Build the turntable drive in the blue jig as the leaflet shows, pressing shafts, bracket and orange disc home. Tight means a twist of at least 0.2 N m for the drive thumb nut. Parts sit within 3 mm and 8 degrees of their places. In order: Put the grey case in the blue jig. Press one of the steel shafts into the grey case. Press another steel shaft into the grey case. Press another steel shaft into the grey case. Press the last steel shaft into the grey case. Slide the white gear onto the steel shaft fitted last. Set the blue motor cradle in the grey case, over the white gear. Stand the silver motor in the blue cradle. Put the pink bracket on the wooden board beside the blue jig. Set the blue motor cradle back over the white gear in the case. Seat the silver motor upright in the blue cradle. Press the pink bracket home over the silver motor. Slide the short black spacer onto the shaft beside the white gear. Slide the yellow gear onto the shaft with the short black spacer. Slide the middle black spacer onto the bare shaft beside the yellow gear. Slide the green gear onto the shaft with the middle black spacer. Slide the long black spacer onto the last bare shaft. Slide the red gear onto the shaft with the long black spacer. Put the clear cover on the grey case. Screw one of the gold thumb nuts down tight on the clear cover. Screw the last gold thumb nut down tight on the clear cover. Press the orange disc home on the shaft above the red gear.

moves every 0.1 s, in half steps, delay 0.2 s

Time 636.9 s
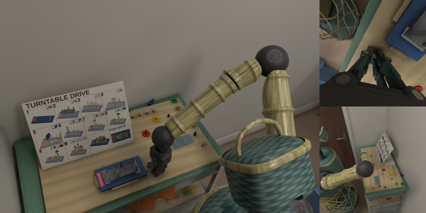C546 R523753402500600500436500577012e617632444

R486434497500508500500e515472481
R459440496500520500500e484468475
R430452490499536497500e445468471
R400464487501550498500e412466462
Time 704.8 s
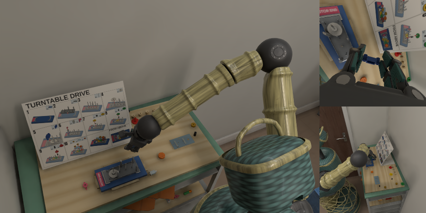C546 R490727415483591537512465593048e595618429

R430500431486472429500e336548455
R432504432482472432500e338564452
R433512435480474432500e343576446
R446536448483480448500e371580456
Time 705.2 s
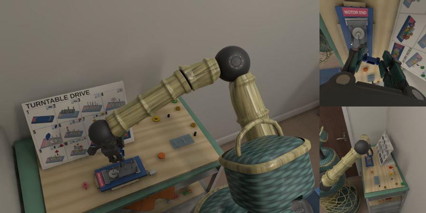C546 R475727400526592529476477594048e560628419

R465566468488488467500e408576473
R486576488495494484500e447560492
R498566499e475552514
R502538501e493536521
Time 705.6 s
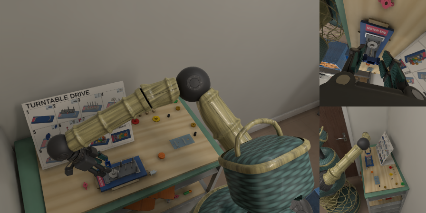C546 R465736390553582523460500592048e539644412

R502516501
R500502500
hold
hold
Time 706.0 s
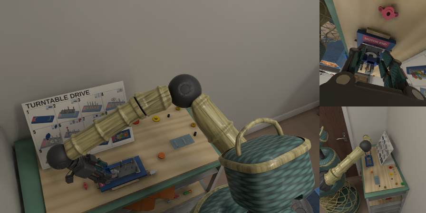C546 R465744390553581524459500591048e538649415

hold
R501502498497500501500
R502502496
R501502498
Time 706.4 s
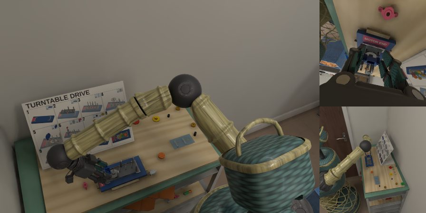C546 R465744390553582523459501591048e538649415

R500504500
R500506500
R500508500
R500508500
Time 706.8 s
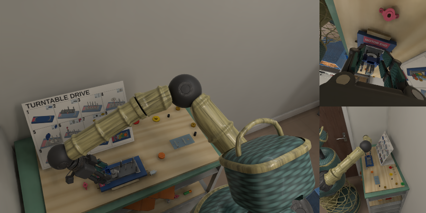C546 R465745390553582523459501591048e538649416

R500510500
R500510500
R500510500
R500508500
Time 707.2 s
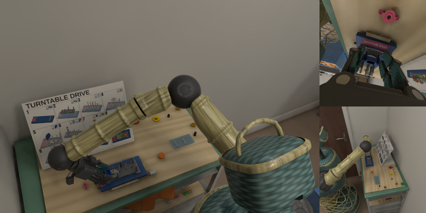C546 R465747390553582523459501591048e537650415

R500506500
hold
hold
R500502500500498500510
R500502500500498500509
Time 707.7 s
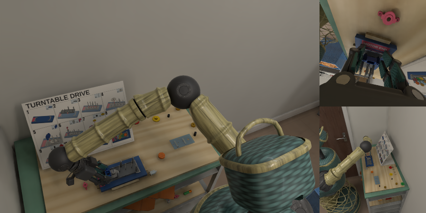C546 R465748390553582523459500591048e537650415

R500502500500500500500
hold
hold
hold
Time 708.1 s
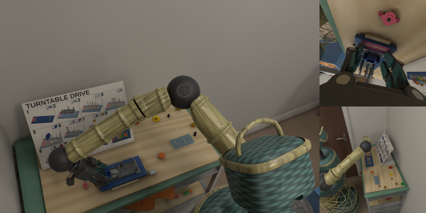C546 R465748390552582523459500591058e537650415

R501474498e508490502
R501446498e516476500
R502424501e521464495
R506416501499500502497e527458496
R528424506496498507500e553454519
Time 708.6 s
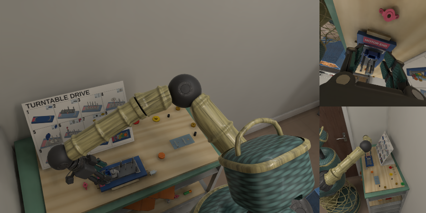C546 R465738390552582523459500591058e540646415

R557442512491498513496e586446539
R590468523486496522500e621414533
R612490528482496529496e647380509
R622498527482494534500e661370484
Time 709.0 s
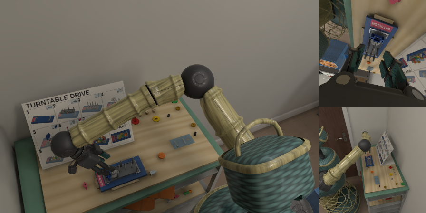C546 R473726392545587520457501590052e557632420

R623498525482494534496e665378468
R622500527480494533500e665394459
R617502527480494533497e660414459
R607518525484496530500e645458492
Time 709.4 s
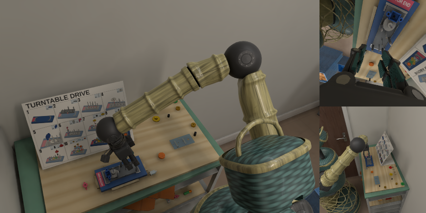C546 R499726398522597511452501588043e591607414

R589540520489496526500e618500529
R554568513492498514500
R522584505497498505500
R503578499
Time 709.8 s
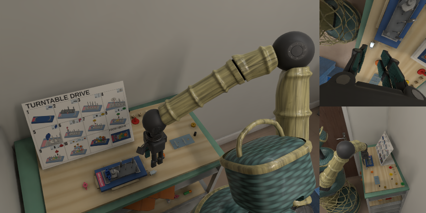C546 R521734403500600500449500586040e614603417

R498558499500500500500
R502532501
hold
R499500497
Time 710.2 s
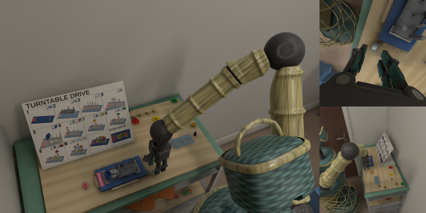C546 R521747403500600500449500586040e606606419

hold
R500502500500502500492
R498516499500504500500e486506504
R497532496500506500495e473510504
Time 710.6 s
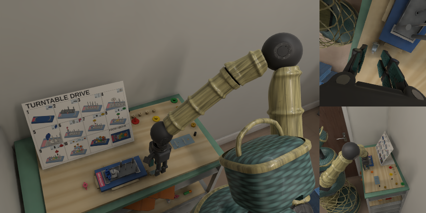C546 R521748403500600500449500586036e606606419

R499532497e472508501
R501520498500502500500e482504500
R501508498e491502500
Re496502498
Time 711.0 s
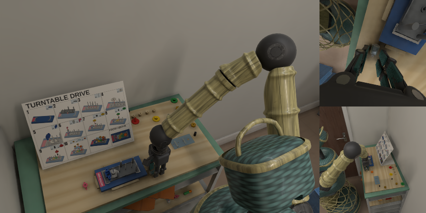C546 R521754402500600500452500587031e601608419

hold
hold
R500498500500500500485
hold
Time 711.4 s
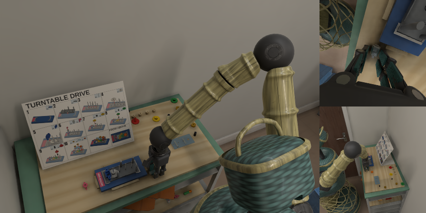C546 R521754402500600500452500588031e601608419

R500500500
R500500500500500500494
hold
hold
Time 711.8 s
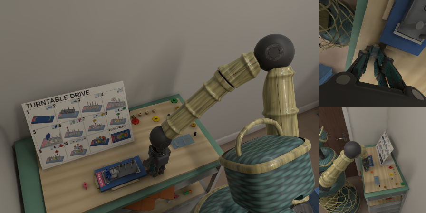C546 R521754402500600500452500588019e601608419

R500480500
R499460502500504500500
R496452507500522500500
R492460514500542500500e516476474
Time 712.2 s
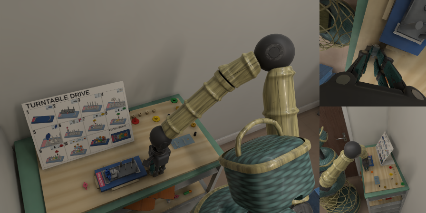C546 R521750402500600500453500588019e604606418

R488476523501558498500e495476468
R488492527501570498500e477476463
R488500530500576500500
R487500529502576501500
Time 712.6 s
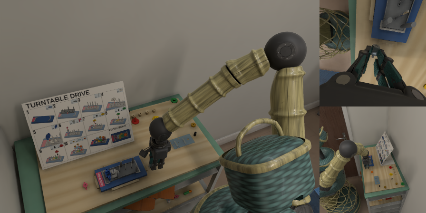C546 R519744407500600500491500600019e604601412

R487498529502576501500
R487500529500576500500
R487500529500576500500e462488461
R487500529501574498500e460490460
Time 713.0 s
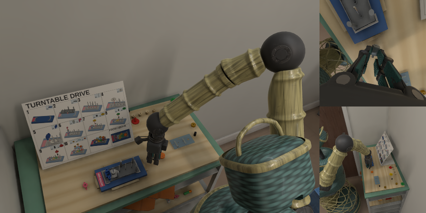C546 R517744412500600500540500592019e596597402

R487498529503574499500e458490459
R487498529502576501500e458492459
R488500530502576501500
R488500530500576500500
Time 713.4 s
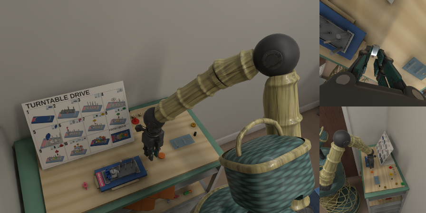C546 R514744419500600500583500556019e587595394

R487500529500576500500
R487500529502576501500
R487500529502574501500
R487500529502574501500e466508482
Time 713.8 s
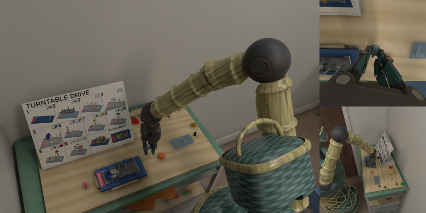C546 R511744425500600500600500502019e577595385

R488506527500574500500e474512502
R489516528500570500500e479516514
R492532519500548500500e476520519
R496542507502524501500e474522518
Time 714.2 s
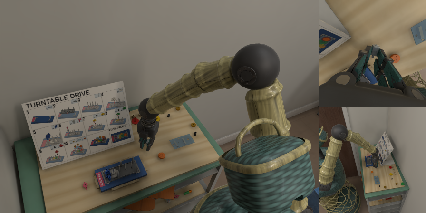C546 R508745431500600500586500449019e571597384

R499530502e482514508
Re492506502
hold
hold
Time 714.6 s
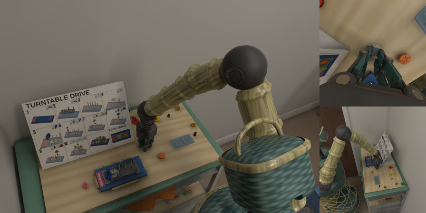C546 R508752433500600500576500435019e567600387

hold
R500504500
R500508500
R500510500
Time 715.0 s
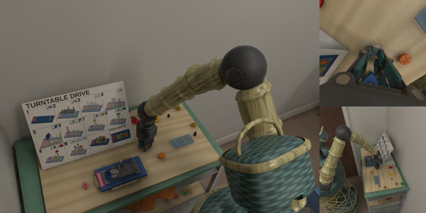C546 R508752433500600501576501436019e567600387

R500508500
R500506500
R500506500e506504514
R500500500e500500500
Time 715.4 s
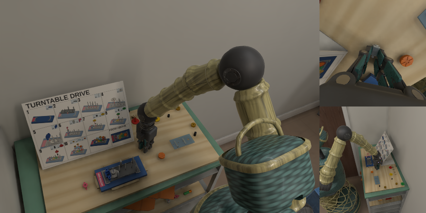C546 R508754433500600501576500436019e566601388

hold
hold
hold
hold
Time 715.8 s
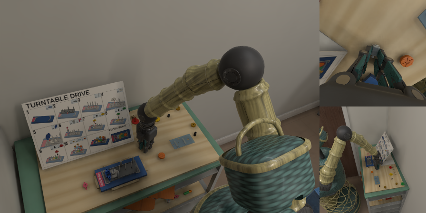C546 R508754433500600501576500436019e566601388

hold
R500500500500500500511
hold
hold
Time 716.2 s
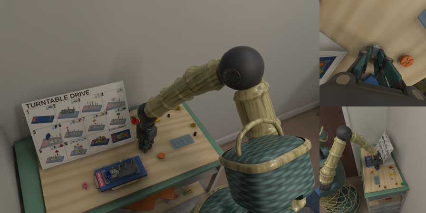C546 R508754433500600500576500436024e566601388

hold
hold
R498482499498500499500
R498456499498498499500
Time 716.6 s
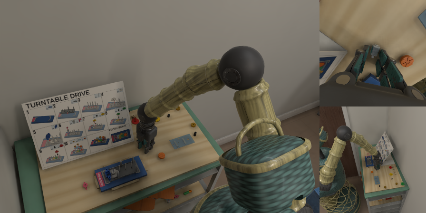C546 R508754433500600500576500436030e566601388

R500440500495480504500
R504442500490456510500
R506460506487438516500
R503482506487428520500
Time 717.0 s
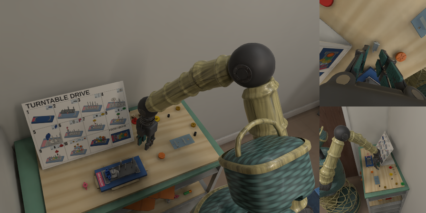C546 R508742433496600495588502453030e578597391

R501496503489426521500e610540620
R503500504491426525503
R504500505492426528500
R505500503493428530500
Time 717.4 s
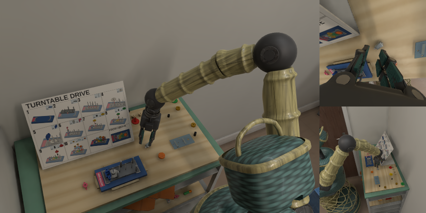C546 R509741435485597483598516506033e601604414

R503500504496428532500
R502498505499430536503
R503498504501432537500
R503498504502432539500e586600576
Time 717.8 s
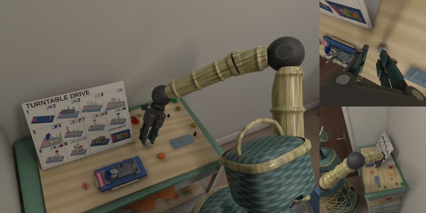C546 R510741435476593471580536548036e622620435

R503498504505434541500
R504498505506436544503e578610562
R504498502508436545500
R503500504510438549500
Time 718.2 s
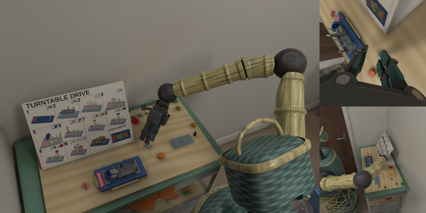C546 R511740437465584459527552581039e639641449

R503500504511440551500
R503498504513442552503
R504498505515444553500
R503498504515446556500e543612521
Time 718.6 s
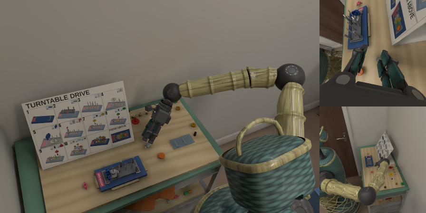C546 R512740437457575450478545586042e651664457

R503498504517450557500
R503500506518452560504
R503510504515462549500
R502530501510476532500
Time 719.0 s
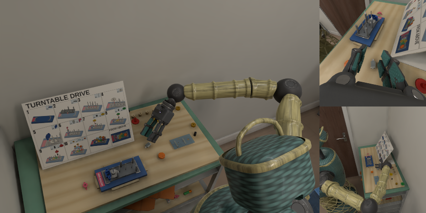C546 R513740439449561440430511571046e660686461

R498530499506488519500
hold
hold
hold
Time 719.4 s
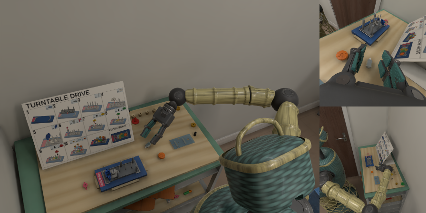C546 R513745439447557438424500565046e662696461

hold
R501520498500502500488
R502538496500502500484
R502538496
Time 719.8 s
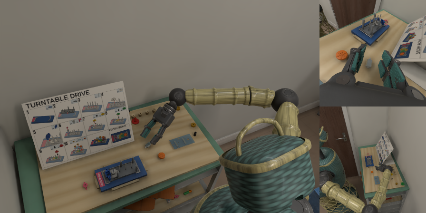C546 R513748439446557438425500566038e662696461

R499524497e502518501
R499510497
hold
R500500500
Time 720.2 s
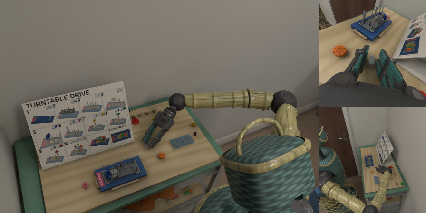C546 R513752438446557438425500566030e662700462

hold
R500500500500502500481
hold
hold
hold
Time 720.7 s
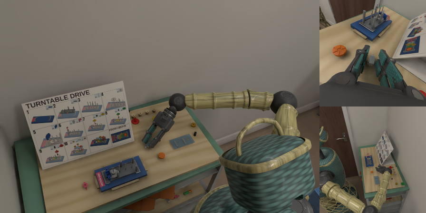C546 R513752439445557439425500566019e662700461

hold
hold
R498476499
R498452499
R500436500
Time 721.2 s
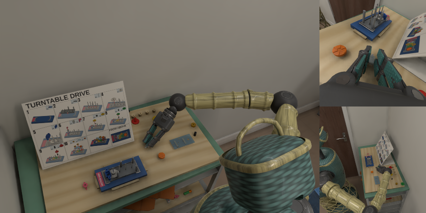C546 R513751439445557438425500566019e662699461

R501434498
R500430500
R498430499501498498500e499472497
R496430495502498496500
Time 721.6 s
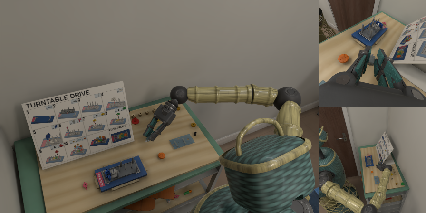C546 R513737439445557439425500566019e663691460

R491436491504500493500
R475446475510502481500
R459460458518504466500e425394496
R444480443525506457500e393384493
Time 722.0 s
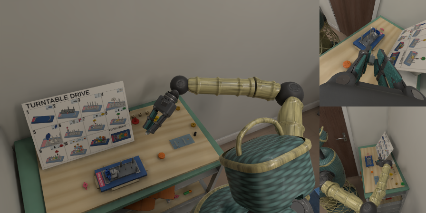C546 R510722435452566442426504567019e659680460

R440496438530508453500e372374481
R442504439531508451500e357368466
R444502443532508453500e354372451
R445502446533510456500e353384440
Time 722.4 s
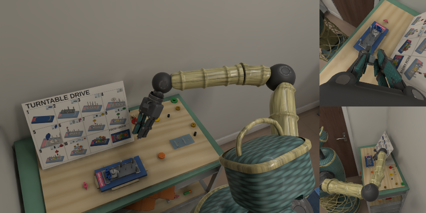C546 R499721424473586458432514572019e633654456

R447502447532510458500
R447502447531510460500
R447500447531508460500
R449500448532508461500e351438402
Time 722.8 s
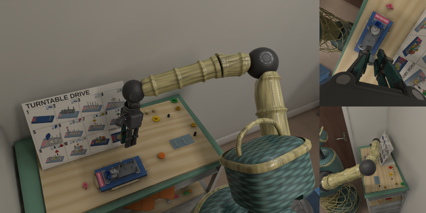C546 R486721411504598483443517581019e601632441

R447500447533508463500e355454398
R449500448533510463500e360484409
R446506444536510463500e359524429
R441516441540508460500e351558439
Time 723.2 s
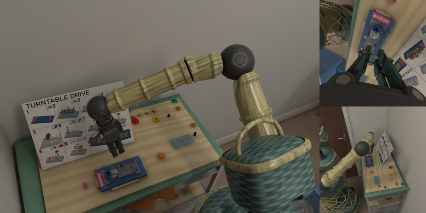C546 R476720401528596502452512587019e570622421

R445534446538506463500e361572442
R463560462525504475500e401576472
R486576484513502489500e443580513
R499572497e473562524
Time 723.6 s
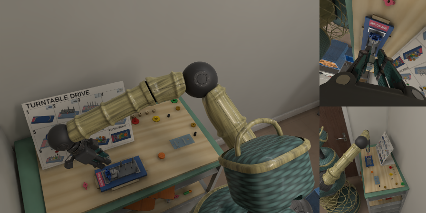C546 R464730390552582523459500591019e543636410

R502552501
R501524498
R501506498
hold
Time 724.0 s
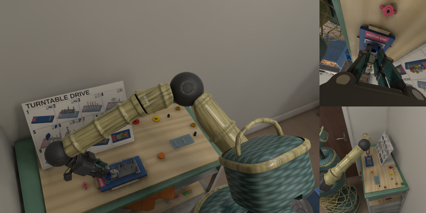C546 R464739390552582524459500591019e538645413

hold
R500500500
R500502500498500499500
R499504502
R500508500
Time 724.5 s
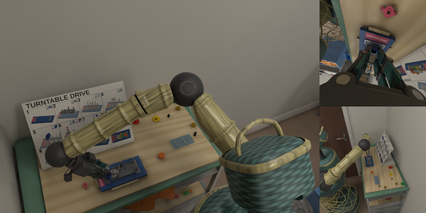C546 R465739390553582523459501591019e539645413

R500510500
R500510500
R500510500
R501510498
